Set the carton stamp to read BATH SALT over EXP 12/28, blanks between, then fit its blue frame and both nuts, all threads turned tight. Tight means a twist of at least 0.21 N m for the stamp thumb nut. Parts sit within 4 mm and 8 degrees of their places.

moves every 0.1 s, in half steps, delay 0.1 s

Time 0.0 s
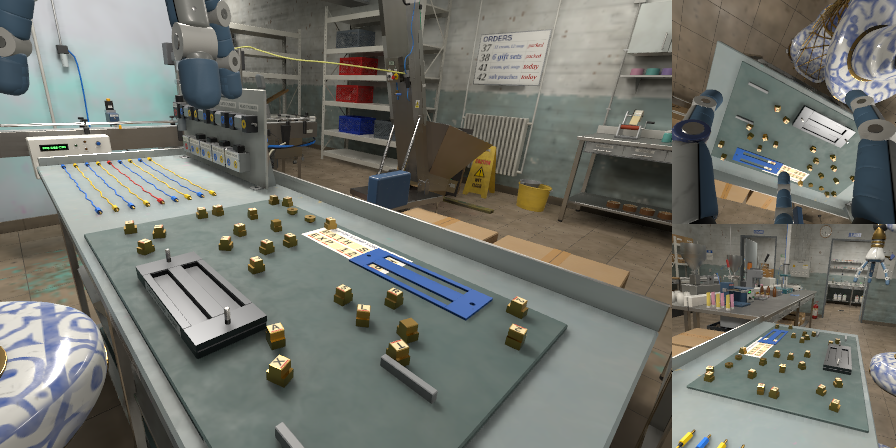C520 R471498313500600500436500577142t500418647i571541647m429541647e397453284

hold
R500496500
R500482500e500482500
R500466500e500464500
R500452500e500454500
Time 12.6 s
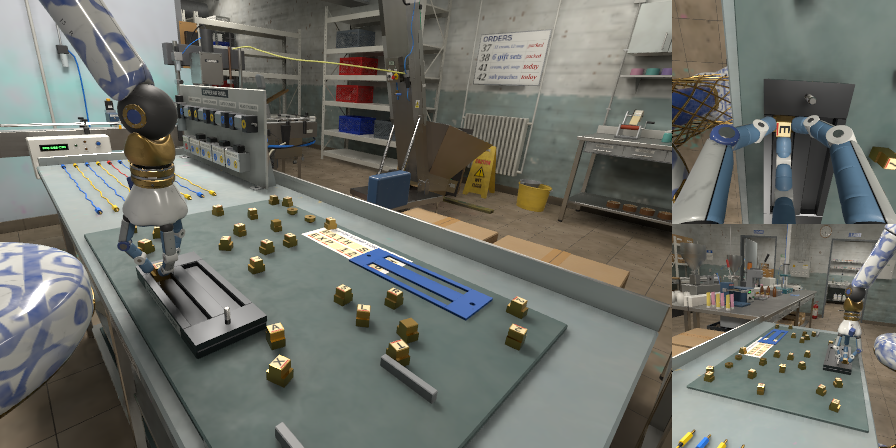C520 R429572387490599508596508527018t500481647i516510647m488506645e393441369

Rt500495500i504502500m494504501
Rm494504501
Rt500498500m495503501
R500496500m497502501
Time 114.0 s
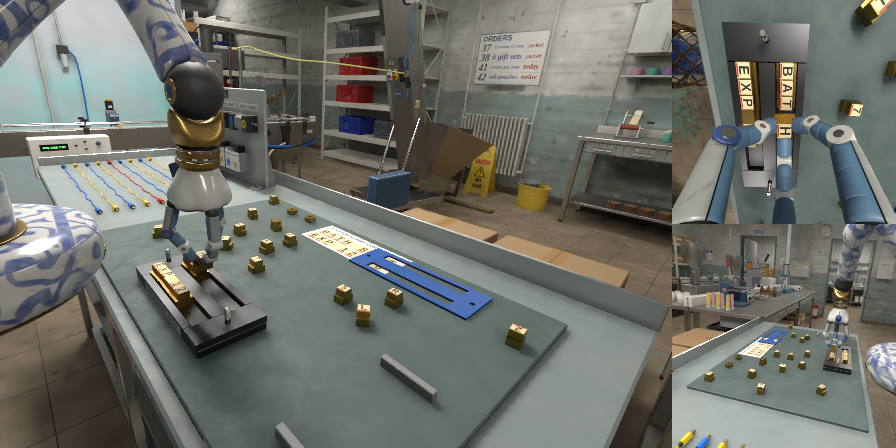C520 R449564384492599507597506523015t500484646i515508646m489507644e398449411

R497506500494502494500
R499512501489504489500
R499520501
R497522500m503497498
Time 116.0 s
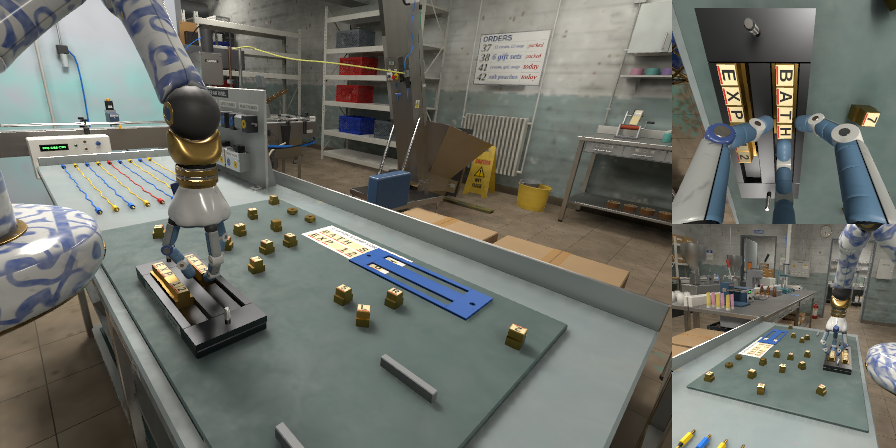C520 R448572385497600502598503522027t500478647i520511646m483509645e398453415

R497474500e490508510
R500476511500494500500m498501501
R507484527500484500500
R515492554500468500500
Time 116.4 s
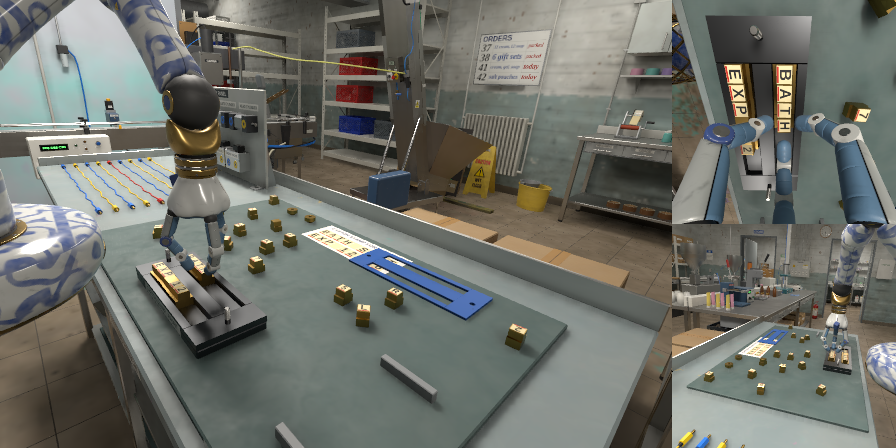C520 R449568387497600502597503524029t500477647i520511646m481511646e394452415

R520498577499456501500
R526500597499446501500e495538534
R529500608500438503500e501544534
R529500614501436501500e510546532
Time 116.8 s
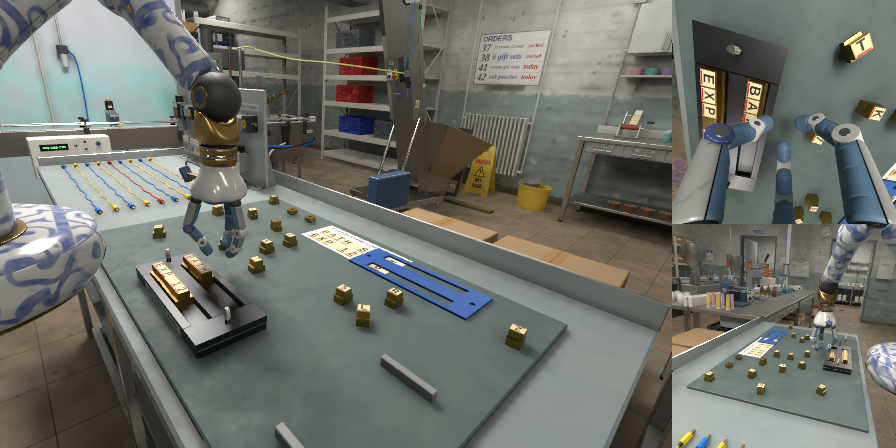C520 R454567404495600499584504555029t500477647i520511646m480511647e390455419

R529500614501436501500e519546529
R529502614503436503500e530550529
R530504616501436504500e540558528
R530506616501436504500e547564526
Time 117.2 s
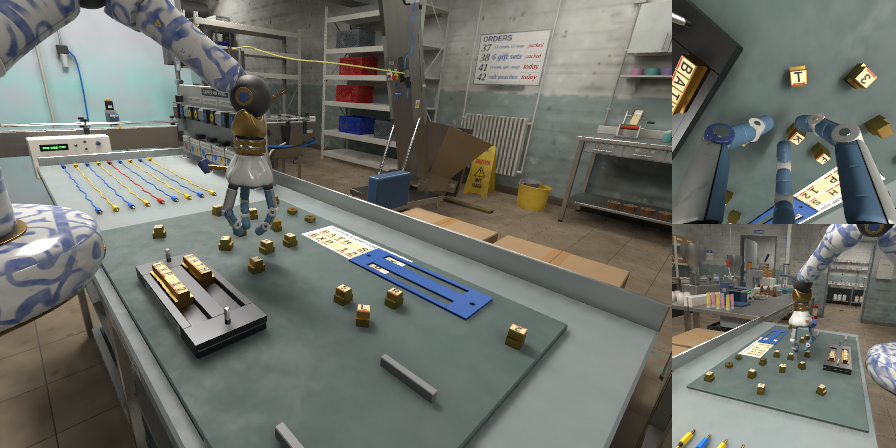C520 R460567428493600497550506586029t500477647i520511646m480511647e392462424

R529508611504436504500e554570525
R526510600504442504500
R523510586504452504500
R515508562503466503500
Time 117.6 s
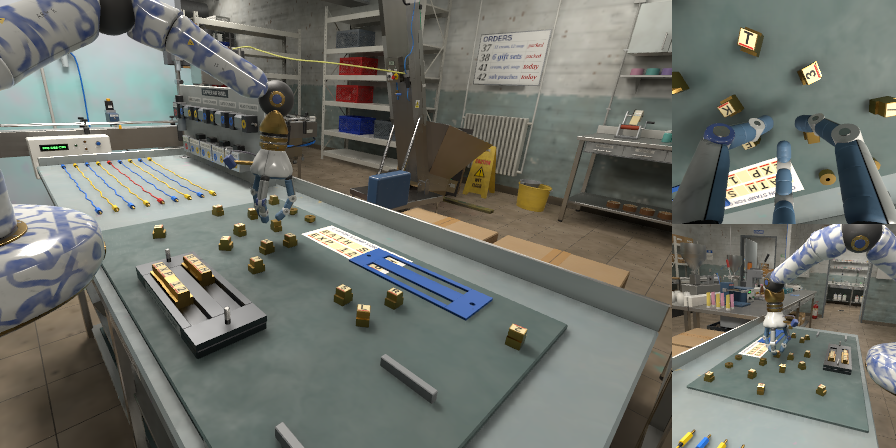C520 R465569451491599494509507599029t500477647i520511646m480511647e399471427

R509506537504478501500
R503502514
hold
R499500496501500499500
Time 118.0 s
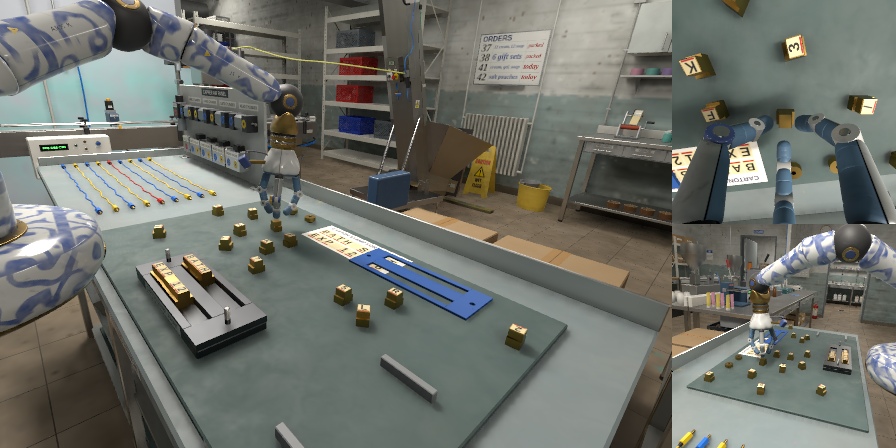C520 R467570458491599494495505600029t500477647i520511646m480511647e402474427

hold
R497502497
R496510499
R494520500
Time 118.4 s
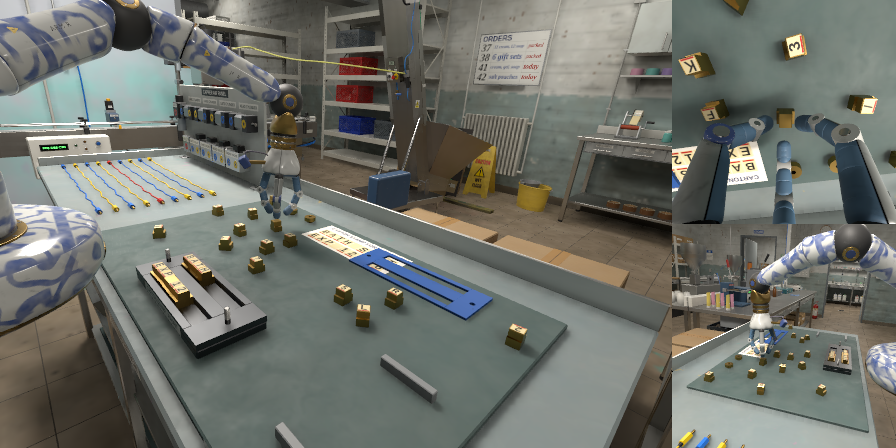C520 R467570458491599495495505600029t500477647i520511646m480511647e401474427

R497526500
R499526499t500503500i498499500m502499500
R497520497t500505500i496498500m504498500
R497512497t500505500m504498500
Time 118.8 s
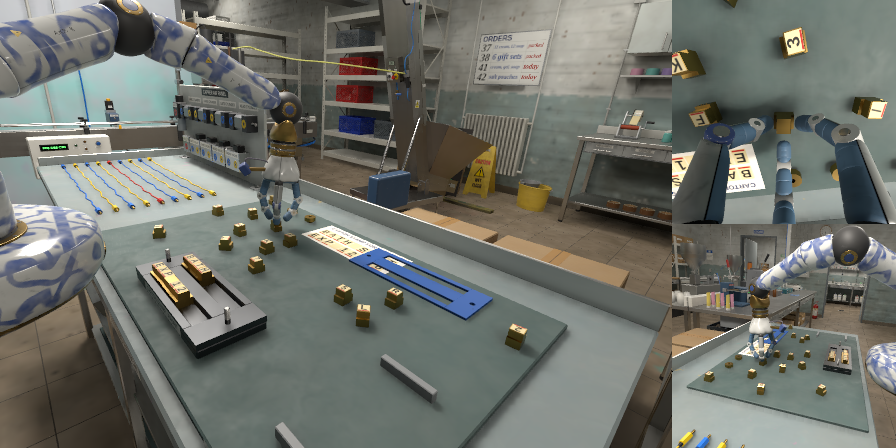C520 R467575459491599494495505600027t500479647i519511646m481511647e402477428

Rt500505500i496498500m504498500
Rt500504500i496498500m504498500
Rt500502499i498499499m502499499
Rt500504497i495496497m505497497
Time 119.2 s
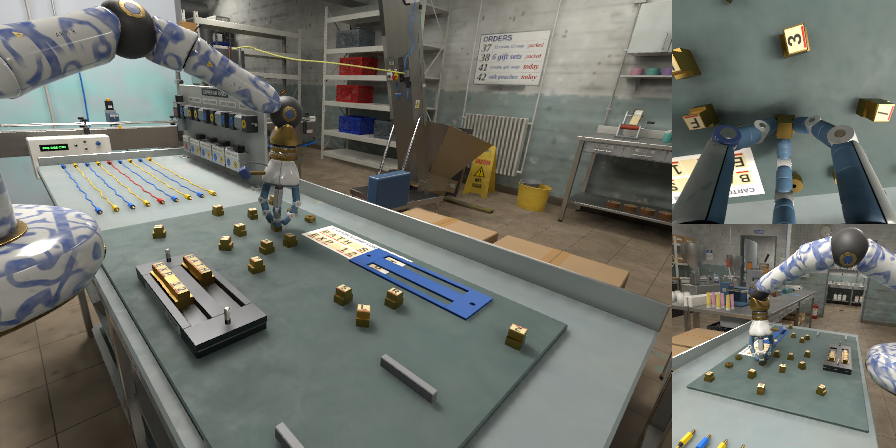C520 R467576459491599495495505600019t500483647i516510647m486508647e403477428

R497498497t500508496i491493495m508495495
R497484497t500508496i490493494m508495495
R496466496t500508497i490492495
R494448486500506500500t500505498i494494497m503498499e507500498
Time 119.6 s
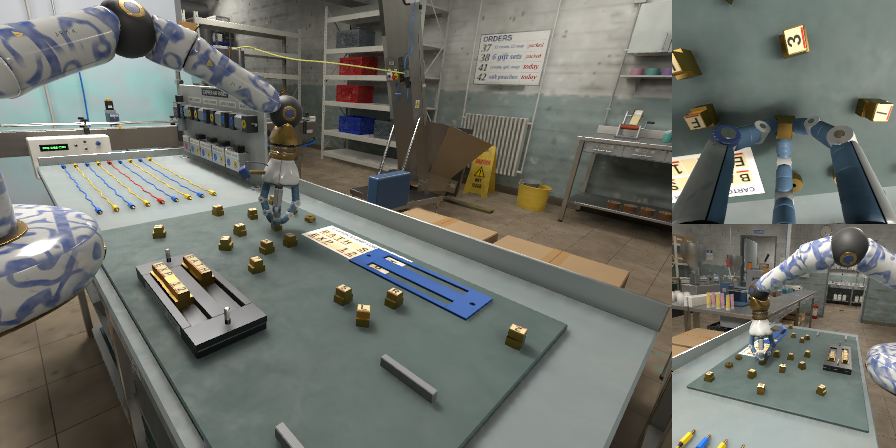C520 R467574459491599495495505600015t500484646i514510646m489506644e402475428

R492440470500514500500t500506498
R489458442500528497500t500507497i493493496m504498498
R483480417500540497500t500508496i492492495m506497497
R479494393500552497500i491492494m507497496
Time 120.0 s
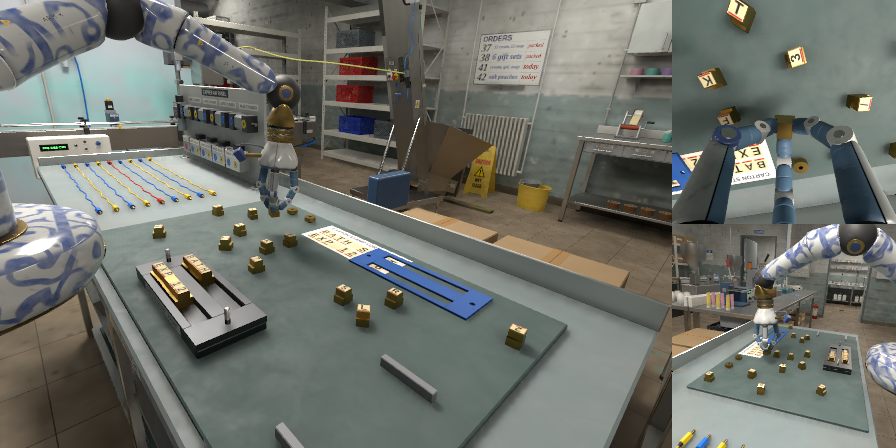C520 R465564451492600496509505600015t500484646i515510646m489506645e397466425

R476498379501560499500m506497497e496480487
R473500370500564500500
R473502370500564500500i491492495
R474500372500564500500
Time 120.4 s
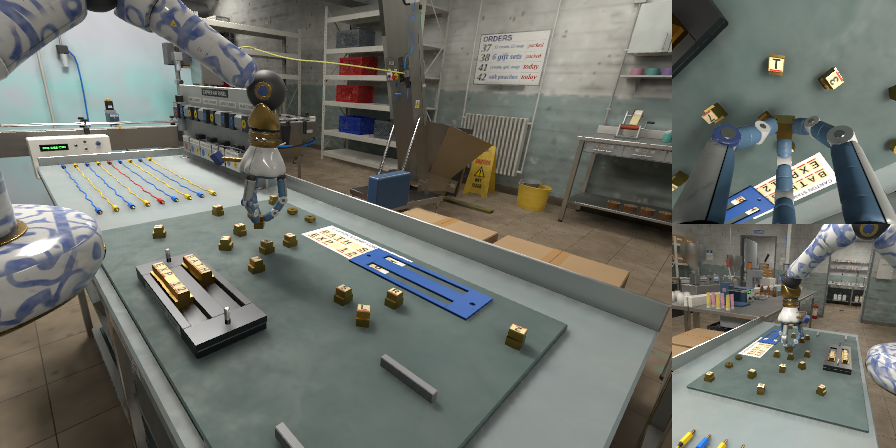C520 R461564426492600501549504587014t500484646i515509646m489507644e394456419

R475500370499564501500e521494490
R474500372499564501500e528502494
R474500375499564501500e535502490
R477500383500558503500e542504488
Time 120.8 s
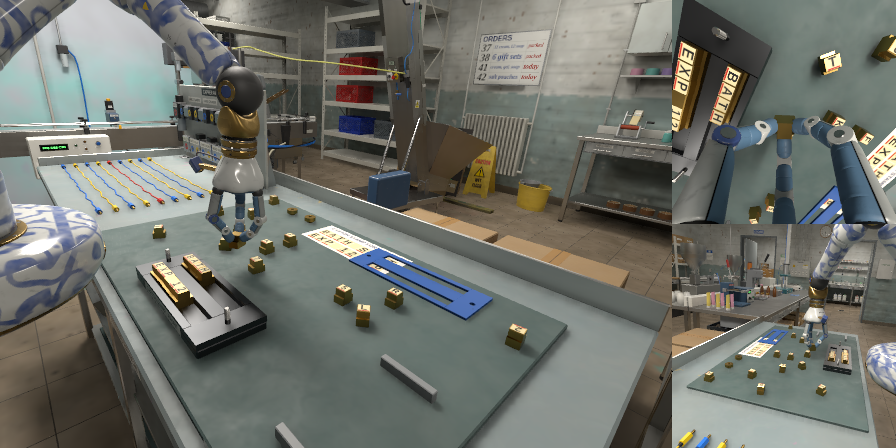C520 R456564400492600505583504556014t500484646i515509646m489507644e397451414

R480500400500550503500i492491495
R485500427499536501500
R489500453499522501500
R495500476499510501500
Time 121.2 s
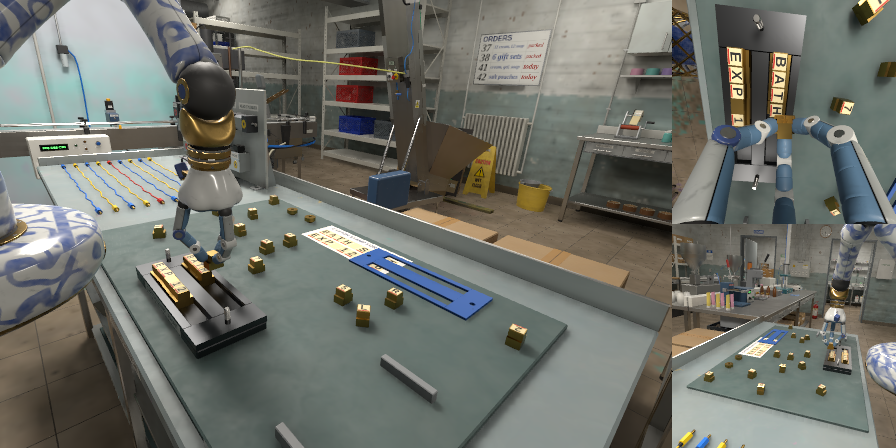C520 R453564382493599508596505527014t500484646i515509646m489506644e402449410

hold
hold
hold
R499510499501502501500
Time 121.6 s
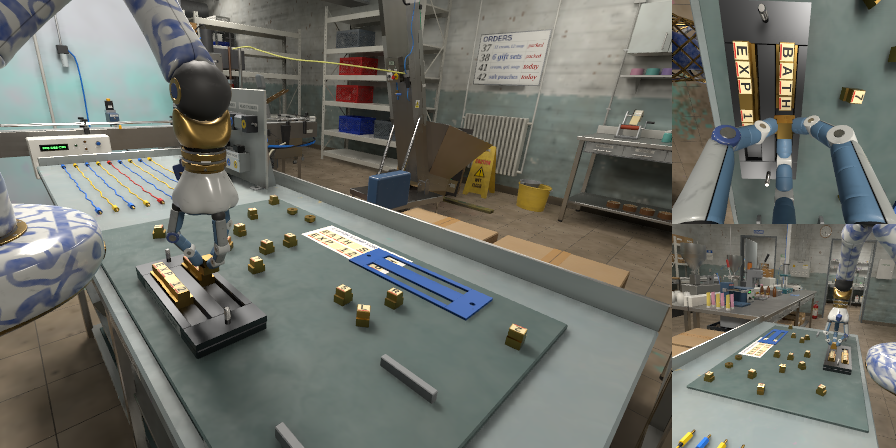C520 R452564380493599508597505524014t500484646i515509646m489506644e402449410

R500518497
R500524497501502501500
R497524497
R496524499
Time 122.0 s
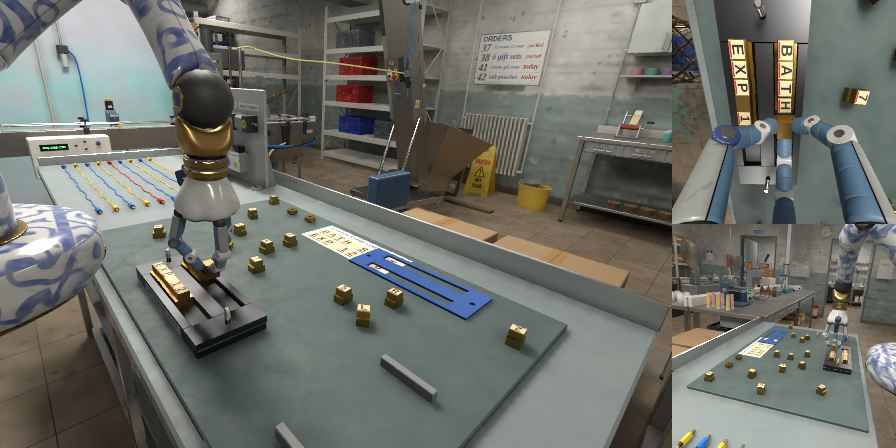C520 R453568381492599509597506523014t500484646i515509646m489506644e406452410

R496522499e517532520
R497516500
R497512500
R497508500
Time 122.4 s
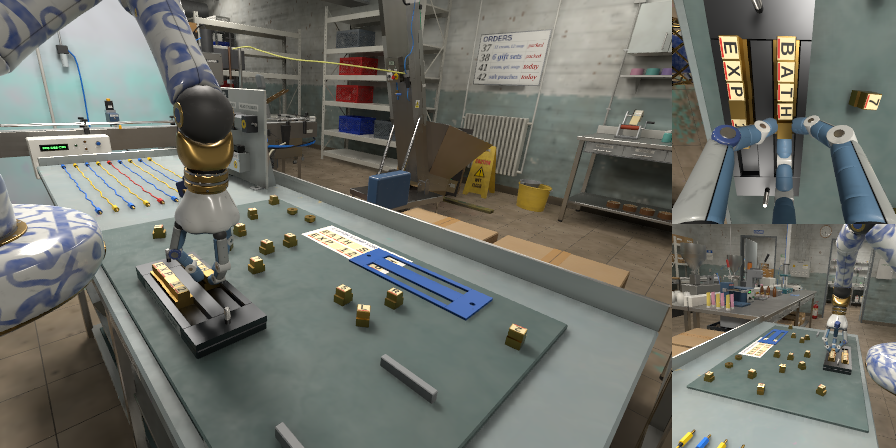C520 R452572381492599509597506523014t500484646i515509646m489506644e408454411

R496506499t500506497i493493496m503498498
R497502500t500502499i498498499m501499499
R499500499t500499500i501500500m499500500
Rt500499500i501501500m499501500
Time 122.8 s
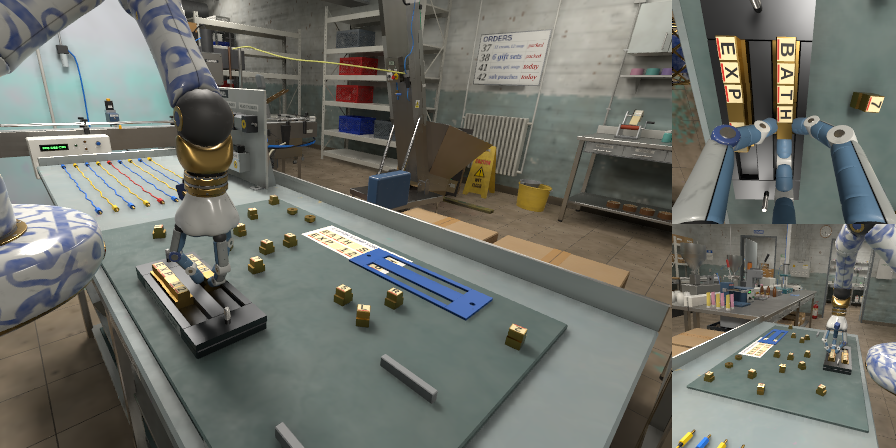C520 R452572381492599509597506523016t500483646i515509646m489506644e408454411

Rt500498500i502501500m499501500
Rt500498500i502501500m498502500
Rt500497500i503501500m497502500
Rt500497500m496502500
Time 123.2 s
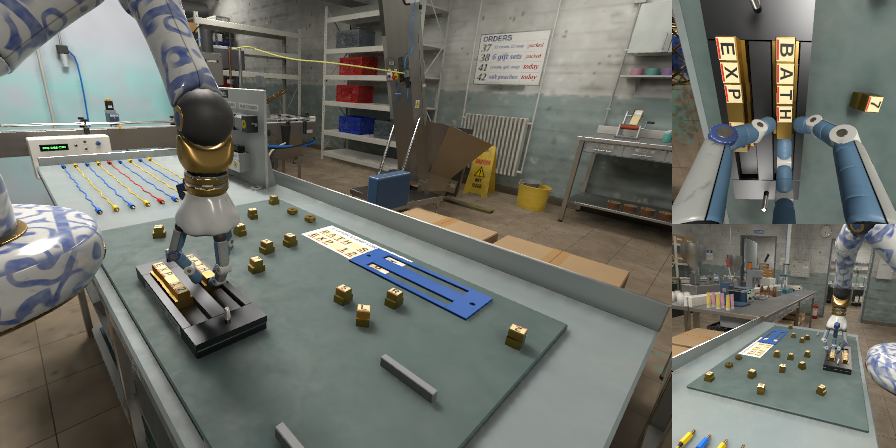C520 R452572381492599509597506523021t500480646i518511646m487508644e408454411

R497498497m495502501
R497486497t500498500m496502501
R497474500m497502502
R495476511500492500500m498501501
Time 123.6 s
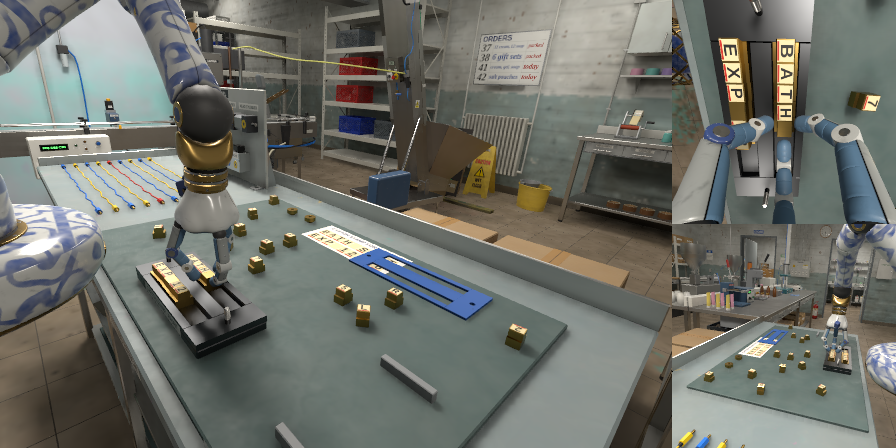C520 R452570381492599509597506523028t500477646i519511646m482510645e406452411

R491484527500484497500m498501501
R482492555500472497500e459508527
R474496581500460497500e448512533
R469500604499450496500e443514536
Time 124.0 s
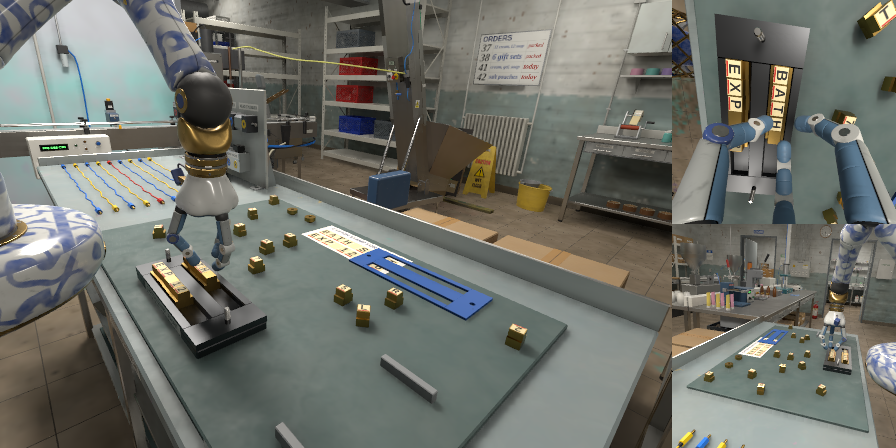C520 R449567392492599507591505541029t500477646i519511646m480511646e396450413

R468502614499444496500e443514533
R465502619500440497500e447520532
R465500619500440497500e454526530
R465500619500440497500e462530530
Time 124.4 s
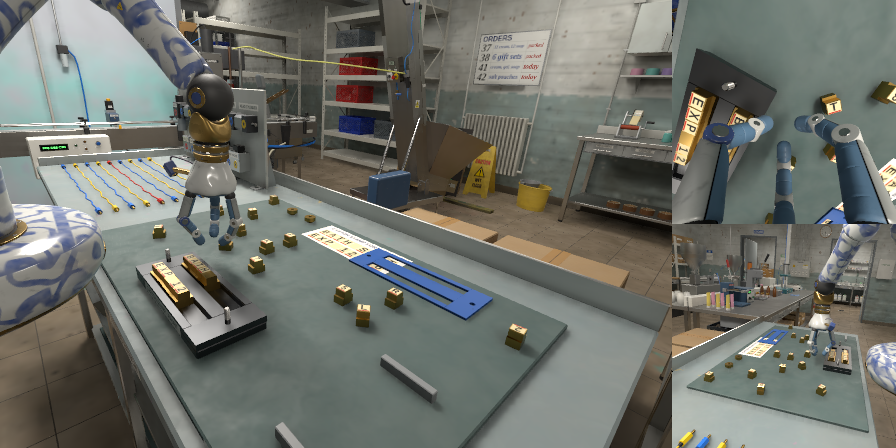C520 R442567416492600502567504574029t500477646i519511646m480511646e382451417

R464500618501440499500e472534532
R464500618500442500500e481538534
R466500618500442500500e488544536
R465502619500442500500e496550538
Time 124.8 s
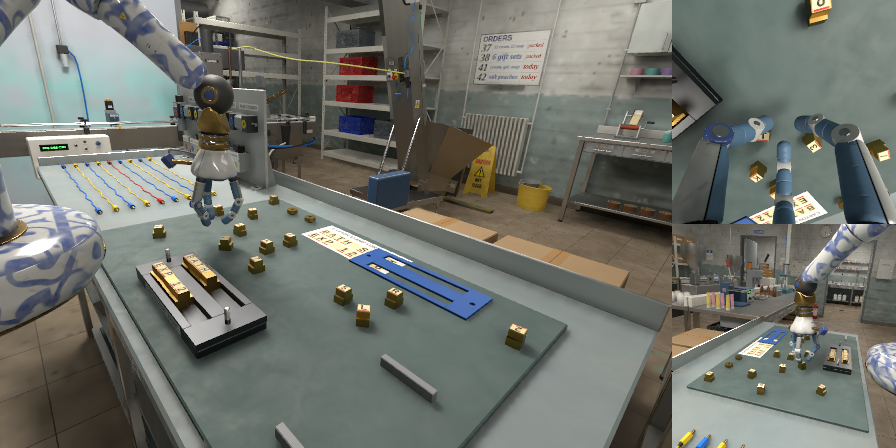C520 R435567438493600498535504594029t500477646i519511646m480511646e375453420

R466504618500442500500e503554540
R465506619501440501500e512560542
R466508615500442503500e520566542
R469510607500446503500e527570541
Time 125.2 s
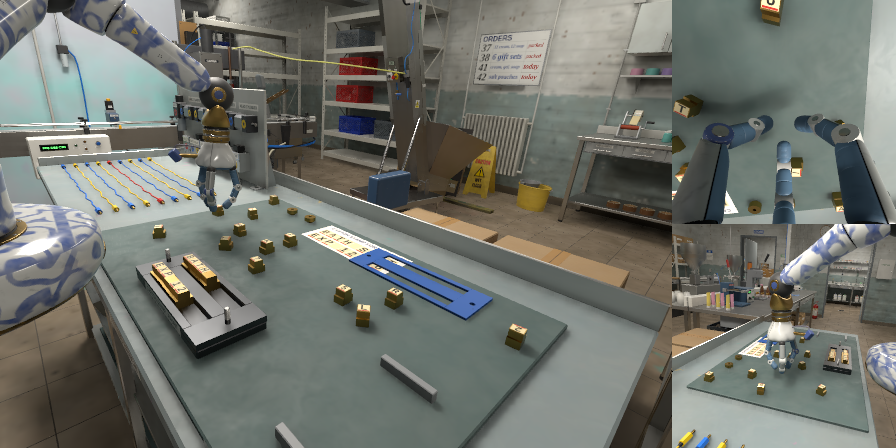C520 R427568466493600493487506599029t500477646i519511646m480511646e371463427

R473510591500454503500e532568536
R480508564501468501500
R489506537501480501500
R496502516
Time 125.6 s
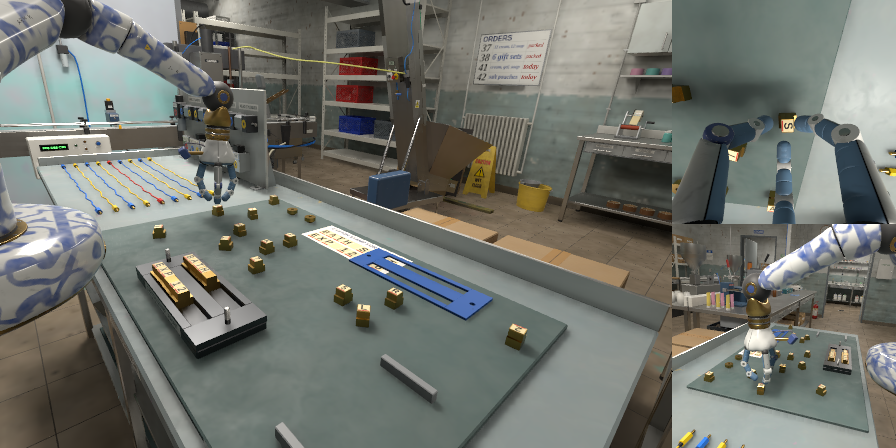C520 R423570481494599491462506592029t500477646i519511646m480511646e373471431

hold
hold
hold
R499510496
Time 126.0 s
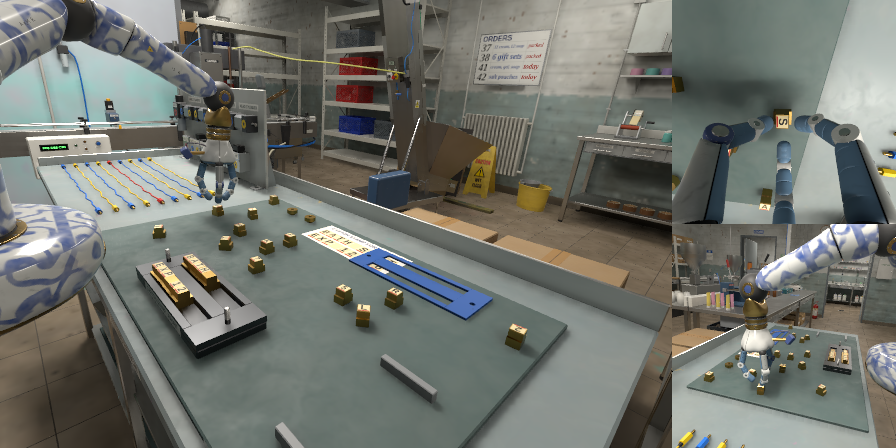C520 R423570482494599491462506592029t500477646i519511646m480511646e373471431

R500522494503500500500
R501528496
R500526497t500502500i499499500m502499500
R499518499t500504500i497498500m504498500
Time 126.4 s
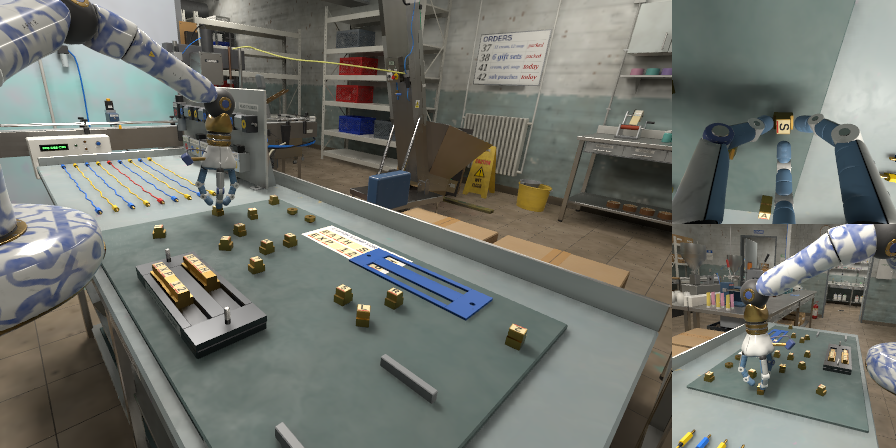C520 R423574482493599492462505592029t500477646i519511646m480511646e374472432

R497510497t500504500
Rt500504500i497498500m504498500
R499502496t500505500i497498500m504498500
Rt500499500i497498500
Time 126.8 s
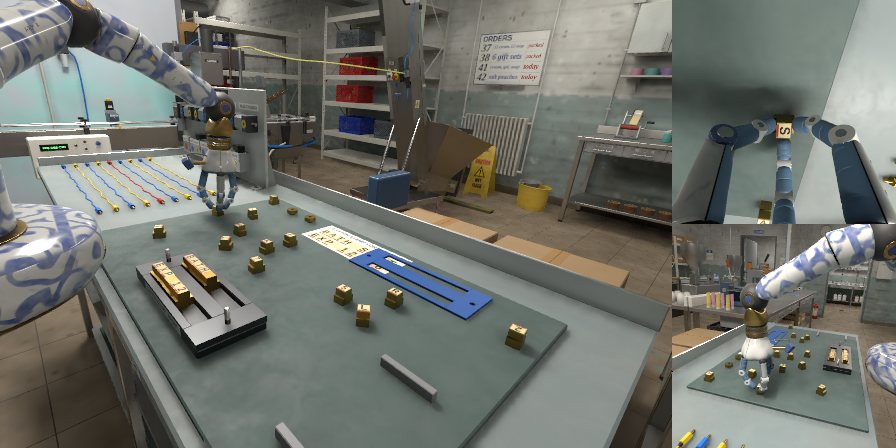C520 R423576482493599492462505592020t500482647i516510646m485509646e375473432

Rt500501499i498498499m502499499
R497498497t500505498i494496497m505497497
R497484497t500508497i492495496m507496496
R499466496t500505498i494496497m504497498
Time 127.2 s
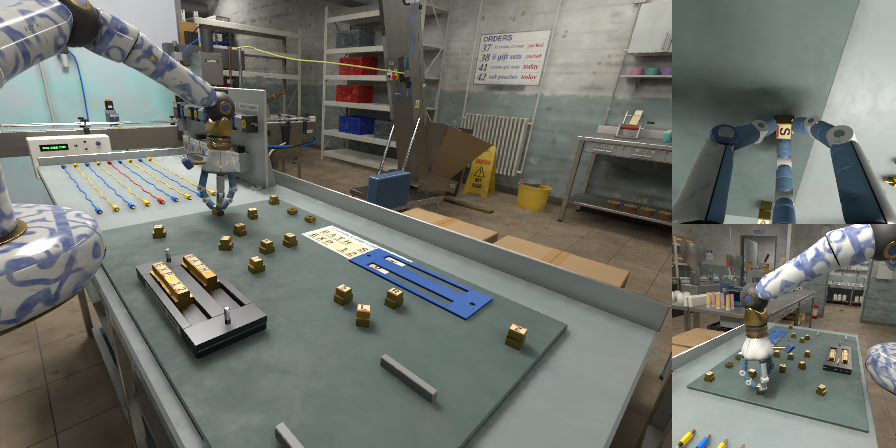C520 R423576482493599492462505592016t500483646i515509646m488507645e375473432

R503448486500506500500t500505498i494495497m504497498
R507442470500514497500e510486493
R515458442500526497500t500506497i493494496m505497497e504482490
R520482416501536499500t500507497i492493496m507496497e508480489
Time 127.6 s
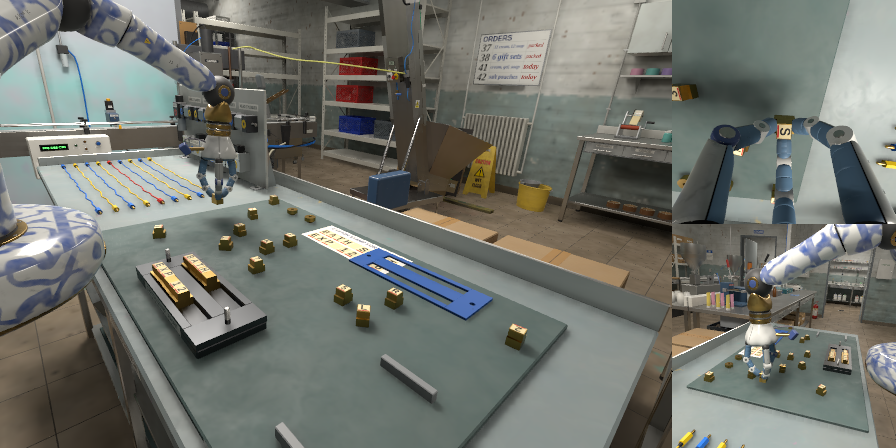C520 R425565476494600493471505596016t500483646i514509646m488507645e372465428

R531496393501548499500t500508496i491492495m508496496e515478487
R535500378500556497500e520478486
R536500371500560497500m507496497e527480487
R538500369500560497500t500508497e532484490
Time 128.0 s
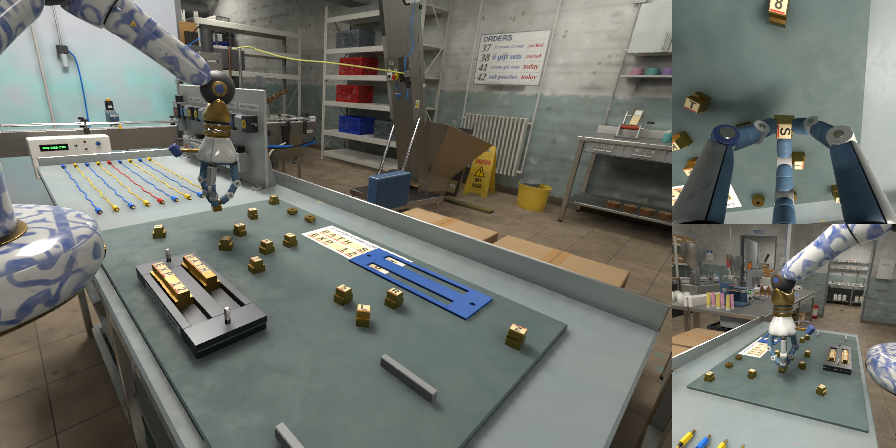C520 R432565452493600497508504600015t500484646i514509646m489507645e373456422

R538500369501560499500e538490492
R536500371500560500500
R536500371500560500500
R536500371500560500500e558504498
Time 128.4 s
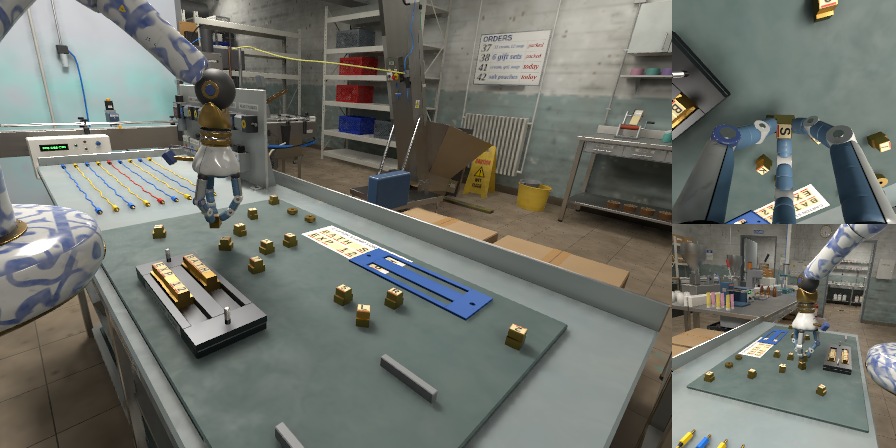C520 R440565429493600501545503589015t500483646i515509646m489507645e377451418

R538500369500560500500e564510500
R536500371499558501500e574516502
R536500371500558503500e582520499
R536500374500558503500
